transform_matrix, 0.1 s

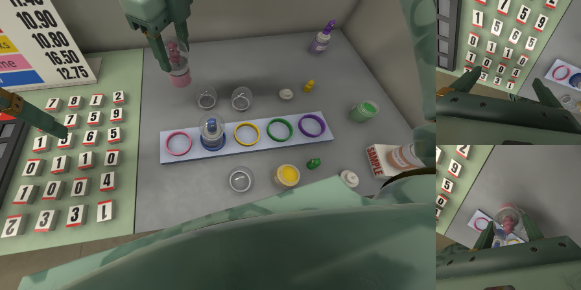R 514 -19 960, 1 0 -100, 70 -71 0, 57. L 389 254 963, 1 0 -100, 1 -100 0, 110. Base. Camera 196 -17 1191, 38 -11 -92, -29 -96 0
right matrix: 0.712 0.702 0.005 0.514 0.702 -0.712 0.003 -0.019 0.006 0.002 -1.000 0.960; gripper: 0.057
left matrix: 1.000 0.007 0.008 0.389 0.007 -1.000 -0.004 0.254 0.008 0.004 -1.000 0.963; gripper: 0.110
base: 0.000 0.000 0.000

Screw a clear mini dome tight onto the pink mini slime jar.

right matrix: 0.332 0.943 0.002 0.497 0.943 -0.332 -0.004 -0.012 -0.003 0.003 -1.000 0.960; gripper: 0.048
